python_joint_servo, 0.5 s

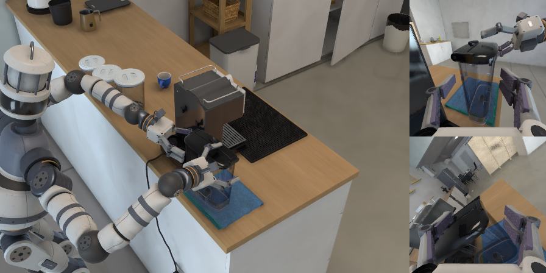R joints 142 94 90 91 105 51 28, 486 -513 212, 94 17 -28, -5 -76 -65, 102. L joints 135 -17 73 64 31 7 93, 460 -354 174, 37 -92 -15, -93 -38 0, 89. Torso joints 396. Camera -193 -1360 1223, 44 63 -64, 82 -57 1
right.servo_j([2.474, 1.634, 1.573, 1.590, 1.834, 0.882, 0.493])
right.gripper.move(0.102)
left.servo_j([2.356, -0.298, 1.281, 1.121, 0.539, 0.120, 1.629])
left.gripper.move(0.089)
torso.move(0.396)

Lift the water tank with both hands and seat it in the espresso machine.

right.servo_j([2.477, 1.641, 1.575, 1.602, 1.830, 0.881, 0.500])
right.gripper.move(0.085)
left.servo_j([2.343, -0.344, 1.292, 1.035, 0.820, 0.100, 1.332])
left.gripper.move(0.070)
torso.move(0.394)
